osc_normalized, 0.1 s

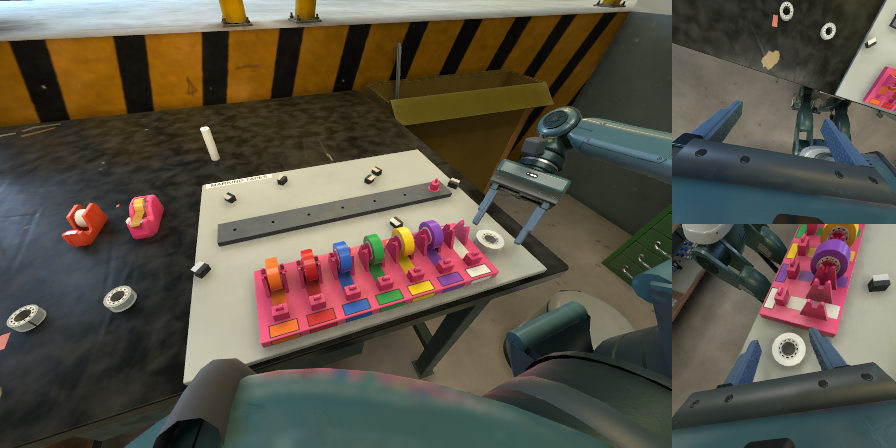R 311 -450 64, -31 64 -70, 90 43 -1, 67. L 289 337 312, 0 0 -100, 0 -100 0, 110. Base. Head -22 45. Camera 105 -30 418, 66 -26 -70, -37 -93 0

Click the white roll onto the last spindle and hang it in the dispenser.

[0.003, 0.002, -0.019, -0.003, -0.004, -0.002, -0.22, 0.000, 0.000, 0.000, 0.000, 0.000, 0.000, -1.00, 0.000, 0.000, 0.000, 0.000, 0.000]
